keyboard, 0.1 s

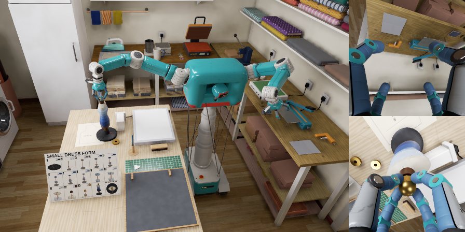R -448 935 1430, 0 100 0, 91 0 41, 21, tips 0 -16 123, 17 0 124, 0 19 124, -17 0 123. L 668 881 1274, 55 77 32, -83 44 34, 84, tips 0 48 123, 49 0 123, 0 -49 123, -49 0 123. Base. Camera 1257, 2 60 80, 100 -4 0

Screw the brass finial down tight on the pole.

R> e9 x18 thumb 0 2 -3 index -3 0 -4 middle 0 -4 -4 ring 3 0 -4
